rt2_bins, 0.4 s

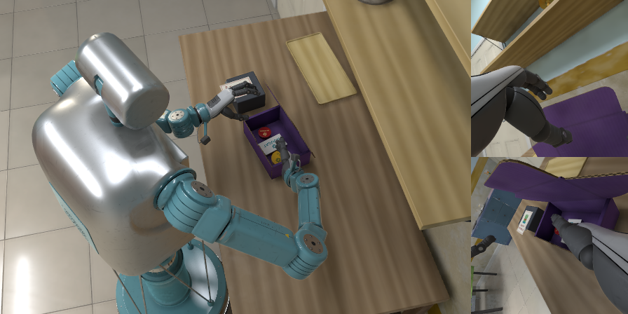R 408 -86 165, -41 90 -14, 80 28 -53, 28, tips 56 104 74, 27 141 100, 4 153 102. L 458 17 273, 75 -41 -51, -60 -11 -79, 71, tips 15 -4 125, 21 -90 125, 4 -90 125. Base. Camera -192 -714 1543, 33 41 -85, 75 -66 -3

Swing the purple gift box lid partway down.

0 127 144 115 129 134 158 179 128 128 128 128 128 128 128 128 128 113 110 144 174 100 130 65 128 128 128 128 128 128 128 128 128 128 128 128
